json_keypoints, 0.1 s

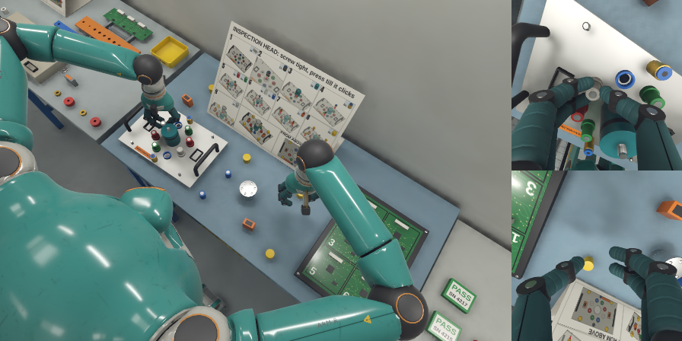R 416 -198 100, 0 0 -100, -59 81 0, 30, tips 0 -24 145, 12 23 147, -12 23 147. L 393 280 45, -3 5 -100, 51 -86 -5, 7, tips 0 11 144, 12 -11 146, -12 -15 146. Base. Camera 99 -273 897, 36 24 -90, 60 -80 2
{"right": {"points": [416.0, -197.4, 220.1, 430.9, -218.0, 100.2, 401.3, -177.7, 100.0], "thumb": [0.0, -24.0, 145.3], "index": [11.5, 23.1, 146.6], "middle": [-11.5, 23.1, 146.9]}, "left": {"points": [396.5, 274.4, 164.5, 399.9, 268.4, 43.9, 386.3, 291.5, 45.4], "thumb": [0.0, 11.0, 144.0], "index": [11.5, -11.2, 145.7], "middle": [-11.5, -14.6, 146.1]}, "base": [0.0, 0.0, 0.000]}

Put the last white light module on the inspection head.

{"right": {"points": [416.2, -197.3, 221.6, 431.3, -217.8, 101.7, 401.8, -177.6, 101.4], "thumb": [0.0, -23.6, 145.5], "index": [11.5, 23.0, 146.7], "middle": [-11.5, 23.5, 147.0]}, "left": {"points": [396.5, 274.3, 164.1, 400.9, 266.6, 43.5, 385.6, 292.5, 45.0], "thumb": [0.0, 13.0, 144.1], "index": [11.5, -13.2, 145.7], "middle": [-11.5, -16.6, 146.1]}, "base": [0.2, 0.0, 0.001]}
